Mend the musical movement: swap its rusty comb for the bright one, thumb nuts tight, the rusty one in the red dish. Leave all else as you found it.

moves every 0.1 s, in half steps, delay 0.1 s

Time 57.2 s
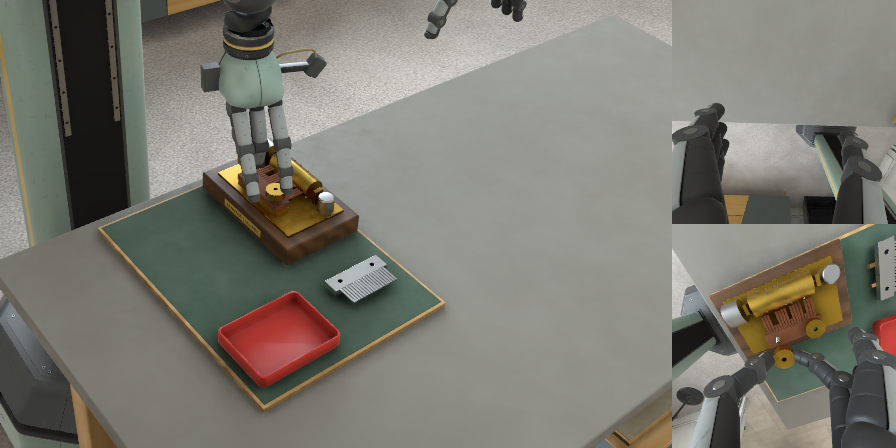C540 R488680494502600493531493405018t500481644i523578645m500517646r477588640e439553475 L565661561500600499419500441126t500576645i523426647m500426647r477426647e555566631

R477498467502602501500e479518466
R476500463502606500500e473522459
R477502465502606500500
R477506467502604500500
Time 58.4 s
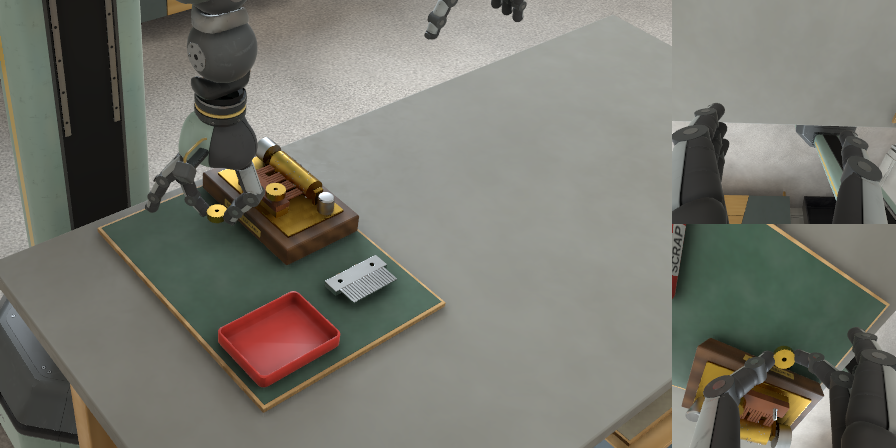C540 R480693481499600500408499538018t500481644i523578645m500517646r477589640e427576453 L565661561500600499419500441126t500576645i523426647m500426647r477426647e555566631

R496520501500534498500
R496520501500516500500
R498520500
R498514500
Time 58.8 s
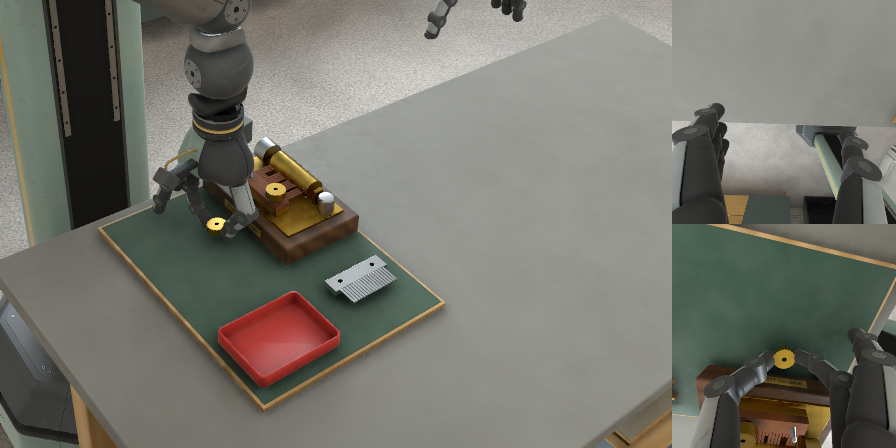C540 R480698481500600500419500558018t500481644i523578645m500517646r477589640e427581452 L565661561500600499419500441126t500576645i523426647m500426647r477426647e555566631

hold
hold
R498498500500502500500t500507498m500489496
Rt500503499m500496499
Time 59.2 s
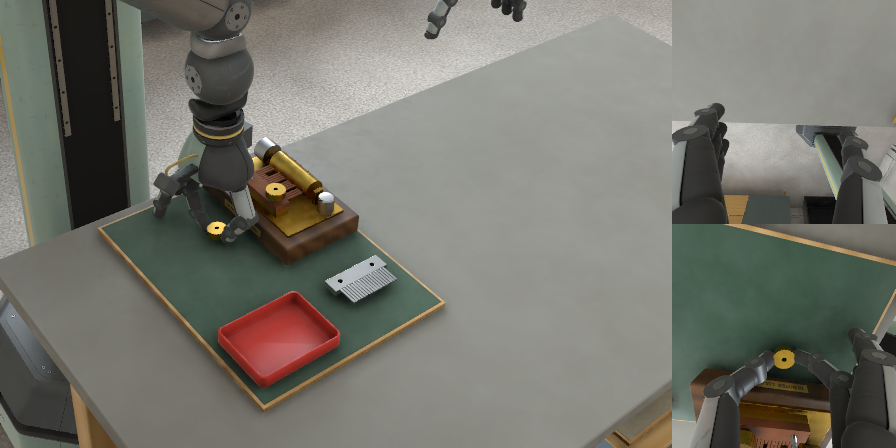C540 R480699481500600500419500558018t500481644i523578645m500517646r477589640e428583452 L565661561500600499419500441126t500576645i523426647m500426647r477426647e555566631

Rt500499500m500501500
hold
Rt500499500
Rt500499500m500501500
Rt500497500m500502500
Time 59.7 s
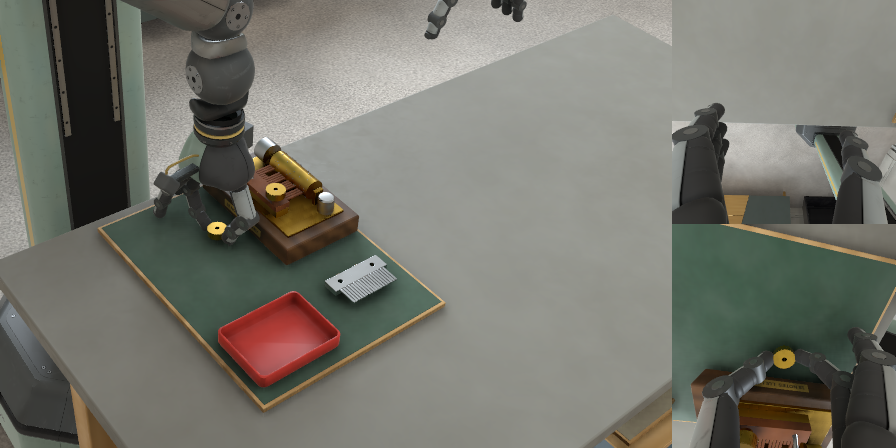C540 R480699481499600500419500559021t500480645i523578645m500519647r477589640e428583452 L565661561500600499419500441126t500576645i523426647m500426647r477426647e555566631

Rt500493500i500507497m500507500r500504497
Ri500514492m500506500r500509493
Ri500517490r500510493
Rt500498500i500516489r500508493
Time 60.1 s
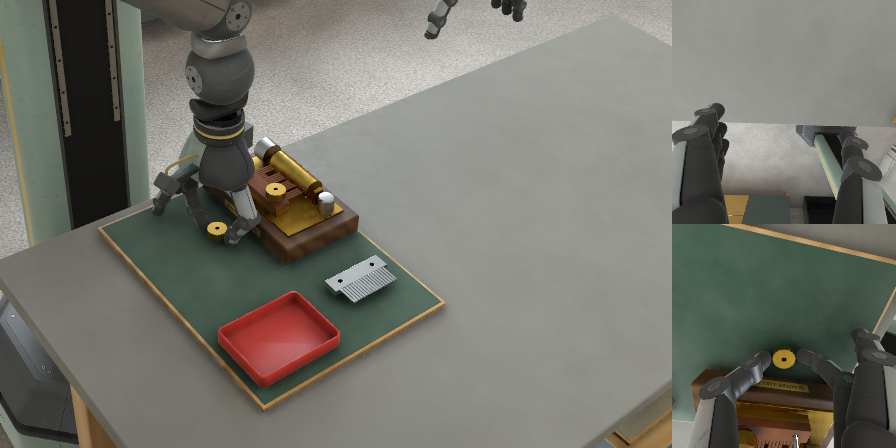C540 R480699481499600500419500559031t500475645i523584643m500524647r477591638e428583452 L565661561500600499419500441126t500576645i523426647m500426647r477426647e555566631

Ri500512491r500507494
Ri500508494
Rr500507494
Ri500502498r500504496
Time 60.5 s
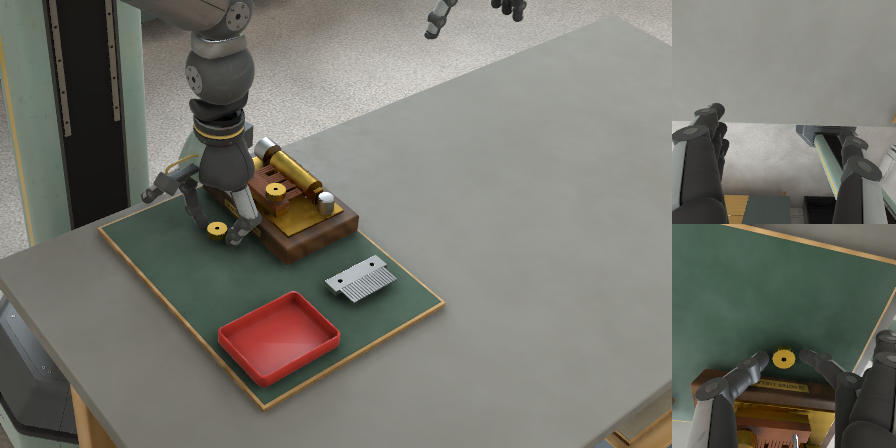C540 R480699481499600500419500559035t500473645i523600631m500525647r477598633e428583452 L565661561500600499419500441126t500576645i523426647m500426647r477426647e555566631

Rr500504497
R498496500i500502498r500501499
R498480500i500503498
R498460500
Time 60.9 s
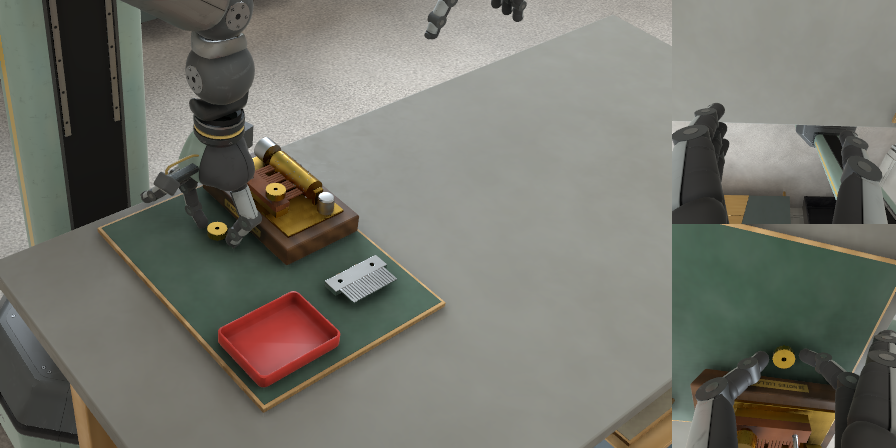C540 R480699481499600500419500559035t500473645i523600632m500525647r477602629e428582452 L565661561500600499419500441126t500576645i523426647m500426647r477426647e555566631

R498434500
R500414502500504500500
R507430504502532501500e490462509
R516460506502566501500
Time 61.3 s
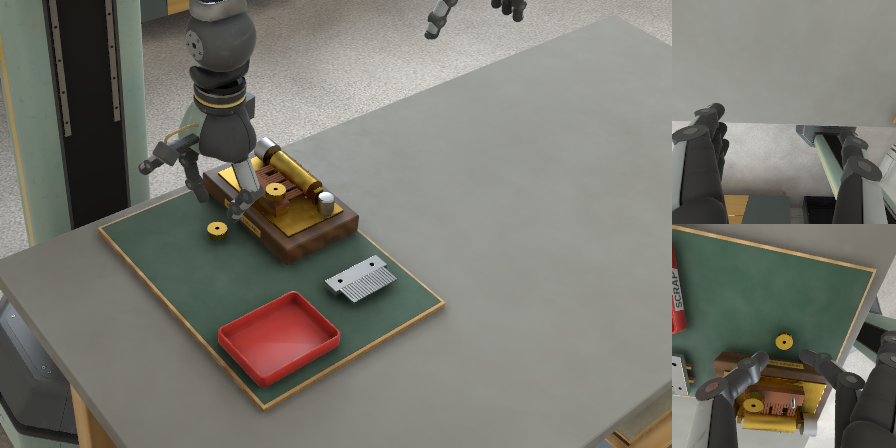C540 R481686481500600500420500560035t500473645i523602629m500525647r477603629e424574452 L565661561500600499419500441126t500576645i523426647m500426647r477426647e555566631

R518480508500590502500
R516490506500602502500
R516496506500606500500e510522498
R516498506498606500500e512520499
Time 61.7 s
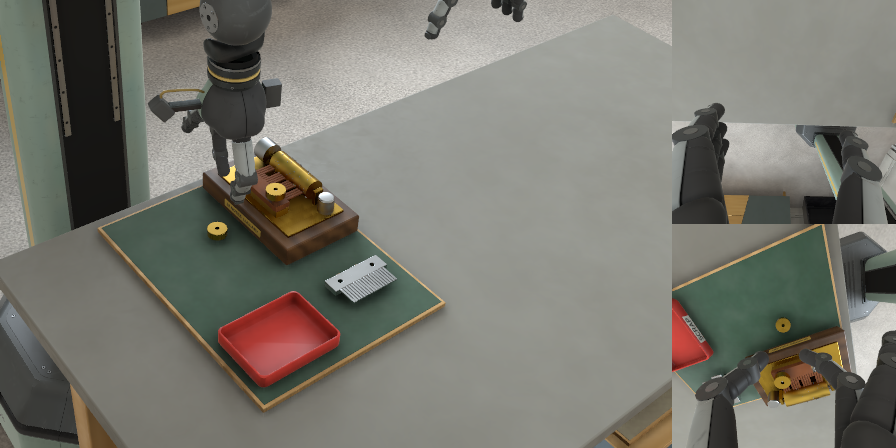C540 R485680482499600502469498595035t500473645i523602629m500525647r477603629e425575452 L565662561500600499419500441126t500576645i523426647m500426647r477426647e555566631

R517498508498606500500e515522500
R518498508500606500500e515526500
R518498506500608500500e515522502
R518498508500608500500e519504510
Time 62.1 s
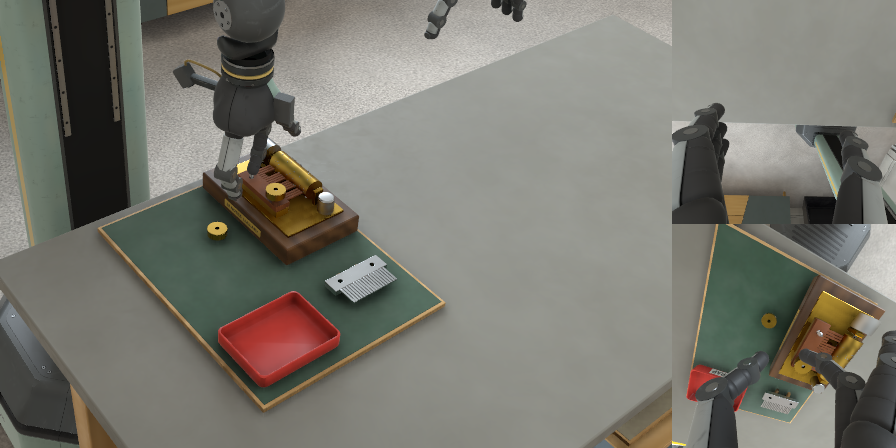C540 R489680484501600501546499589035t500473645i523602629m500525647r477603629e427580452 L565661561500600499419500441126t500576645i523426647m500426647r477426647e555566631

R516500506500608500500e519504510
R516500506500608500500e517502508
R512500507500608500500e517500510
R512498505498604500500e517508508
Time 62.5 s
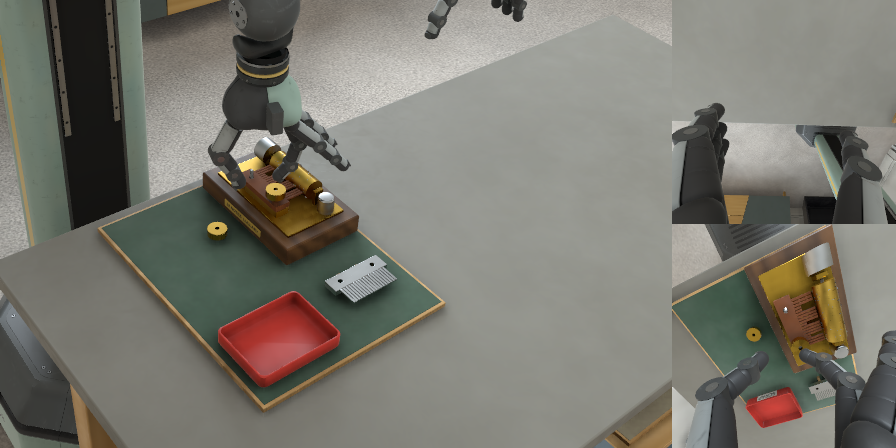C540 R493680485501600501596498526035t500473645i523602629m500525647r477603629e431581454 L565661561500600499419500441126t500576645i523426647m500426647r477426647e555565631

R514500505498596499500e516518506
R516504506500584498500e516522504
R512506505500566500500
R505504503500544500500
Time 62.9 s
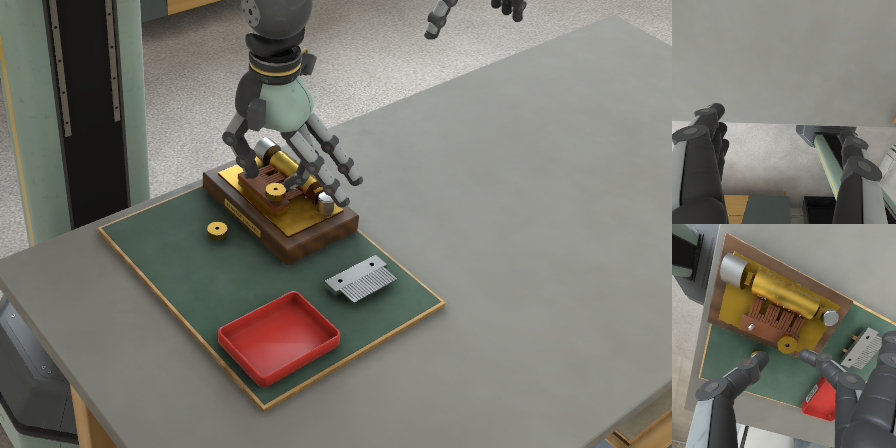C540 R497680486502600499590498456035t500473645i523602629m500525647r477603629e434583455 L565661561500600499419500441126t500576645i523426647m500426647r477426647e555566631

R499502502500522500500
R496500501500508500500
hold
hold
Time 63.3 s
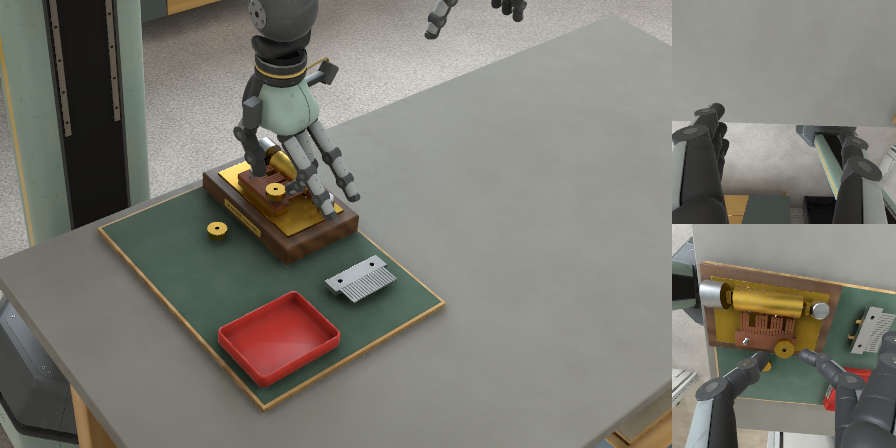C540 R498681487501600499579498438035t500473645i523602629m500525647r477603629e435585455 L565661561500600499419500441126t500576645i523426647m500426647r477426647e555565631

hold
R498508500
R500518500
R498520500
